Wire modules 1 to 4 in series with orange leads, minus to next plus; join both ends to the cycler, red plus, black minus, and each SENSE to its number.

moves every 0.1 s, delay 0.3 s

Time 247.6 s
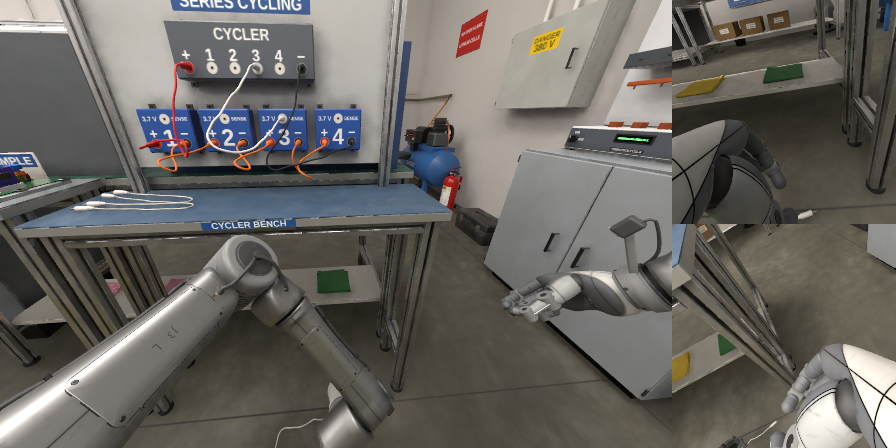C526 R579579323418558499534550580010t517532622i518570624m507547580r489544572e649527225 L515670331536592515539500408011t517468622i518430624m506453580r489456571e460559325

R500516500e500517502 L500517500e500519500
R500515499e500518501 L500515500e500517500
R499515499e500518501 L500516500e501517500
R499516499e500518502 L499517500e501518500
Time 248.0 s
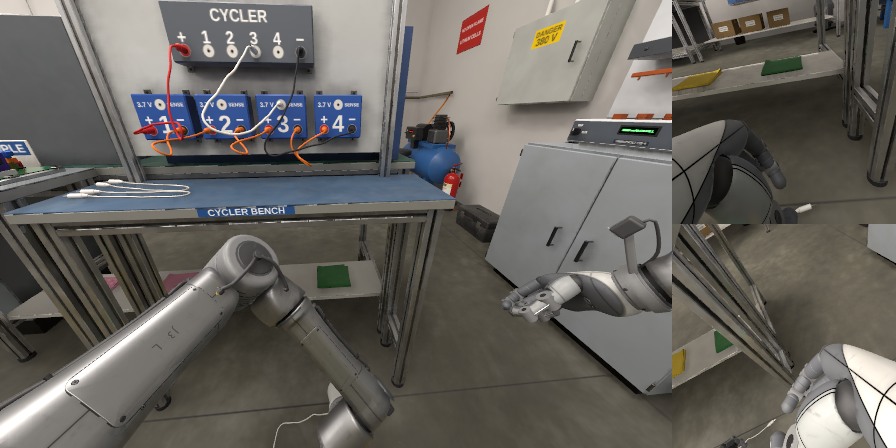C526 R579579323418558499534550580010t517532622i518570624m507547580r489544572e649526225 L515670331536592515539500408011t517468622i518430624m506453580r489456571e460558325

R499517500e500517502 L499517499e500519500
R500518500e500518502 L500517499e500520500
R500517499e500519501 L500517500e500519500
R499517499e500518501 L500517500e501519500
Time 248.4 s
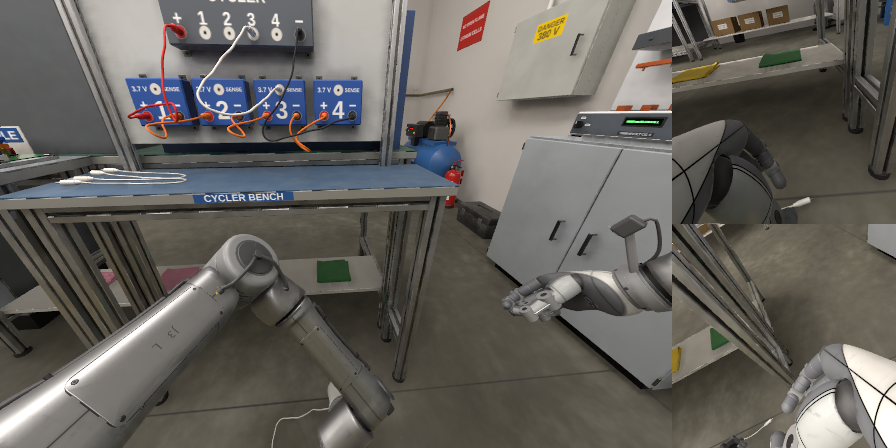C526 R579579323418558499534550580010t517532622i518570624m507547580r489544572e649527225 L515670331536592515539500408011t517468622i518430624m506453580r489456571e460559325

R499517499e500519501 L500517500e501519500
R500518500e500520502 L500519500e501521500
R500519500e500520502 L499520500e500521500
R499519499e500520502 L499519499e500521500
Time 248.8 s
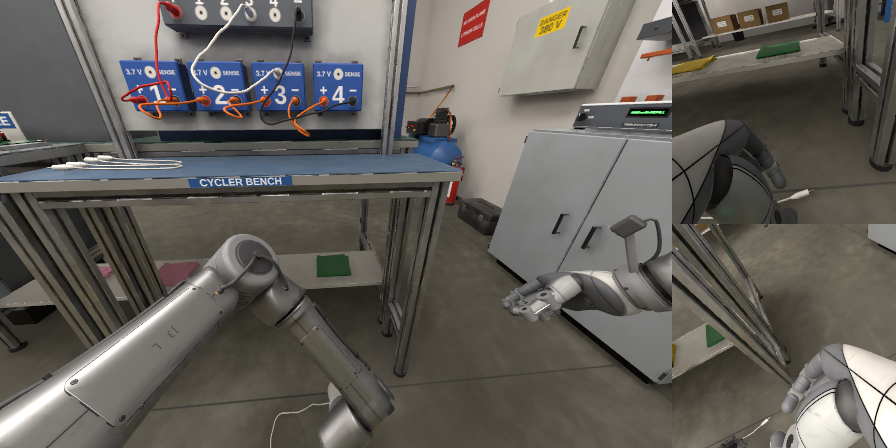C526 R579579323418558499534550580010t517532622i518570624m507547580r489544572e649526225 L516670331536592515539500408011t517468622i518430624m506453580r489456571e460558325

R499517499e500519501 L500517499e500519500
R500514499e500519501 L500514500e500517500
R500510500e500517500 L500510500e500512500
R499504500e500510501 L500505500e500507500
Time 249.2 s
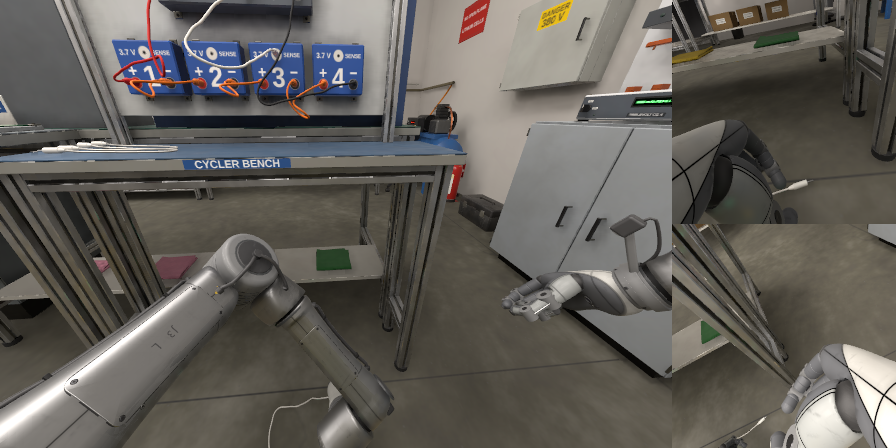C526 R579579323418558499534550580010t517532622i518570624m507547580r489544572e649526225 L515670331536592515539500408011t517468622i518430624m506453580r489456571e460558325

R499501499
L500499500501500500500
hold
hold
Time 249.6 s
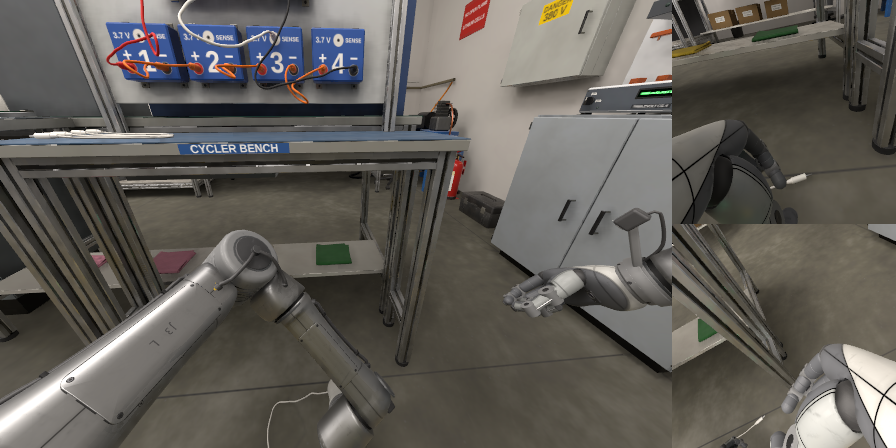C526 R579576323418558499534550580010t517532622i518570624m507547580r489544572e649527224 L516668331536592515539499408011t517468622i518430624m506453580r489456571e460557325

hold
L495508514500501499500
L491517528
L489523533500501499500
L490526532501501498500
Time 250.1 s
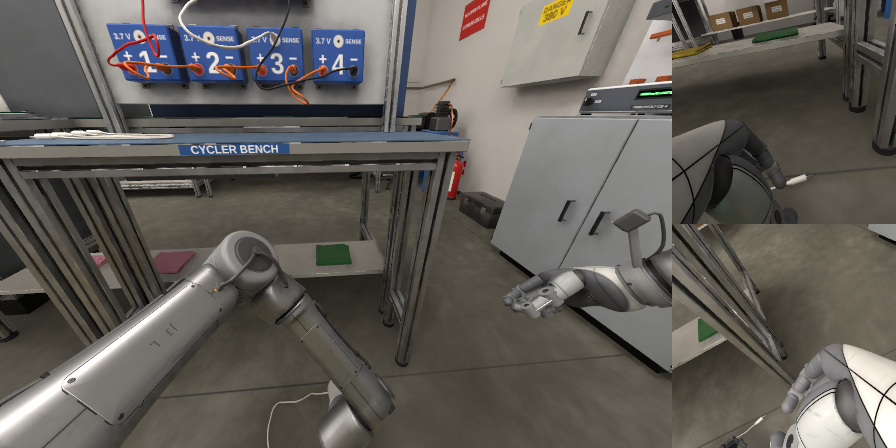C526 R579577323418558499534550580010t517532622i518570624m507547580r489544572e649527224 L516668331536592515539500408011t517468622i518430624m506453580r489456571e460558325

L490530530e479531499
L491531528501501499500e481536497
L492530523501501499500
L495526518
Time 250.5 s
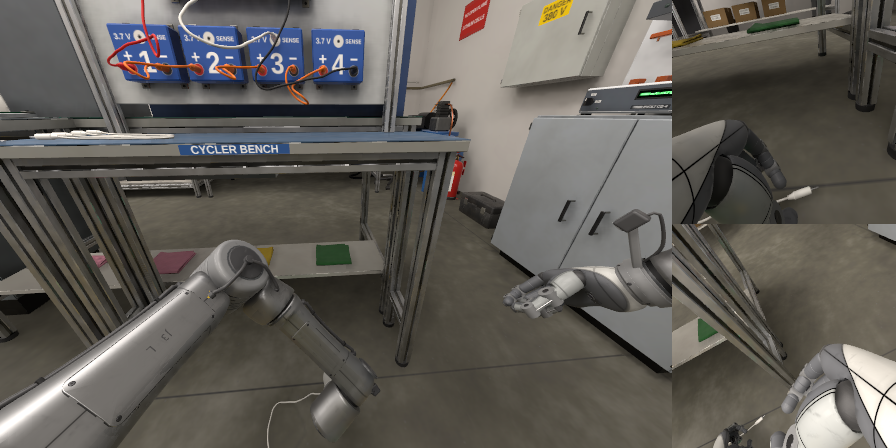C526 R579577323418558499534550580010t517532622i518570624m507547580r489544572e649527224 L512678344538591515537500407011t517468622i518430624m506453580r489456571e454564326

L502521511501500499500
L509517506
L510513503
L507511502
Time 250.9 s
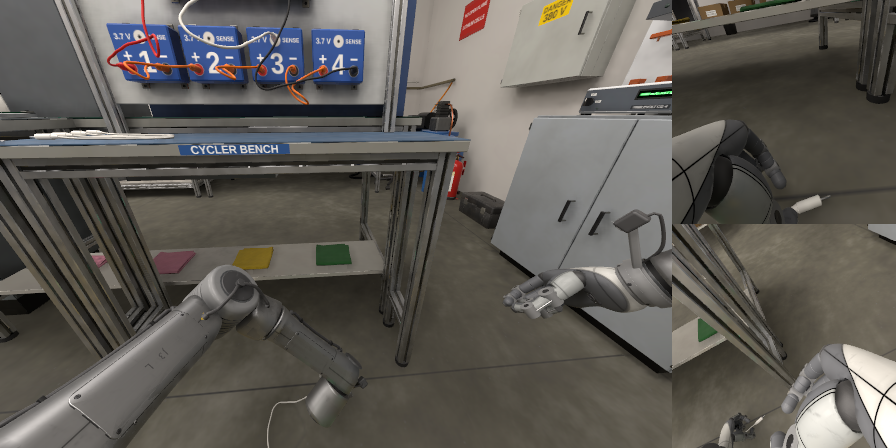C526 R579577323418558499534550580010t517532622i518570624m507547580r489544572e649527224 L509691355539591515536500407011t517468622i518430624m506453580r489456571e449576324

L503509501
L501507500
L501503500
hold
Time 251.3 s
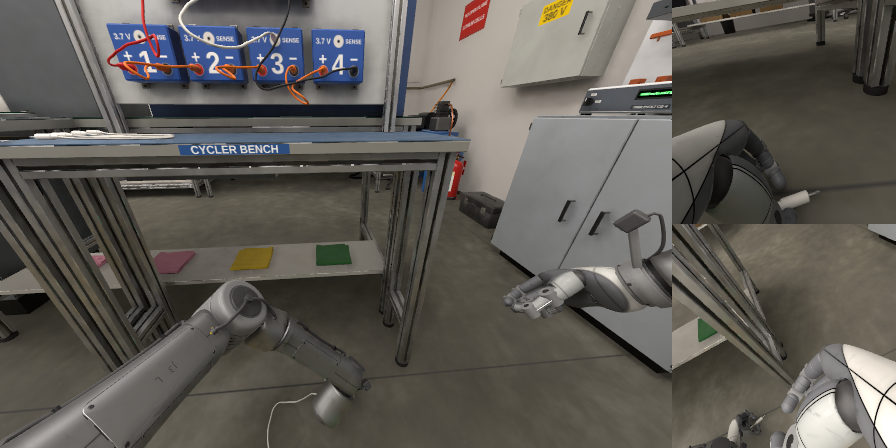C526 R579577323418558499534550580010t517532622i518570624m507547580r489544572e649527224 L512698357539591515536500407011t517468622i518430624m506453580r489456571e452584322

hold
L501504499t500497500i500503500
L501506499t501495500i501505500
L501506499t500496500i500505500
hold
Li500505500
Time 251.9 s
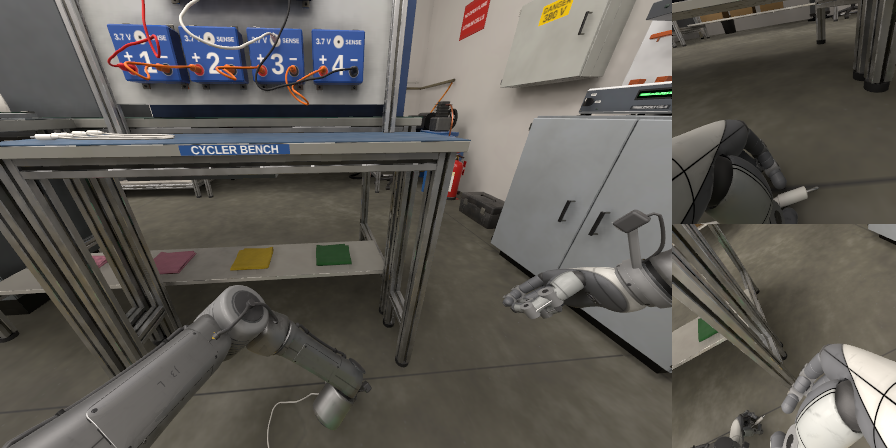C526 R579577323418558499534550580010t517532622i518570624m507547580r489544572e649527225 L512700357539591516537500407011t517469622i518430623m506453580r489456571e453585322

hold
Lt500501501
L501506498
hold
Lt500501501i500504501
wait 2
Lt500501501i501505500
